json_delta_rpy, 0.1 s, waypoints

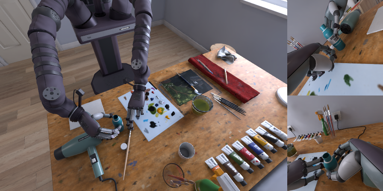R 828 -210 71, 5 78 -63, 100 -7 0, 38, tips 15 13 140, 21 66 141, 4 66 141, -12 60 136, -27 62 121. L 804 -116 -11, 32 -19 -93, -68 63 -36, 6, tips 35 -88 105, 22 -110 141, 3 -110 142, -9 -29 61, -22 -30 56. Camera 1102 -213 600, -53 27 -80, 47 88 -1

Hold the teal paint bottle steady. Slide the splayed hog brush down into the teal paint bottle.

{"right": {"position": {"x": 0.1, "y": -0.3, "z": -0.1}, "grip": 0.20, "thumb": {"thumb_x": 0.0, "thumb_y": 3.1, "thumb_z": -0.2}, "index": {"index_x": -0.2, "index_y": -2.8, "index_z": -0.7}, "middle": {"middle_x": 0.0, "middle_y": 0.2, "middle_z": -0.2}, "ring": {"ring_x": -0.1, "ring_y": 1.3, "ring_z": 0.1}, "little": {"little_x": -0.1, "little_y": 1.4, "little_z": 0.1}}, "left": {"position": {"x": -1.7, "y": 0.7, "z": -2.3}, "rotation": {"roll": 0.3, "pitch": 0.5, "yaw": -0.3}, "grip": 0.05, "thumb": {"thumb_x": 0.2, "thumb_y": -0.1, "thumb_z": 0.7}, "index": {"index_x": -1.8, "index_y": 0.0, "index_z": 0.0}, "middle": {"middle_x": 0.0, "middle_y": 1.8, "middle_z": 2.2}, "ring": {"ring_x": 0.0, "ring_y": 0.0, "ring_z": -0.1}, "little": {"little_x": 0.0, "little_y": 0.4, "little_z": 0.1}}}
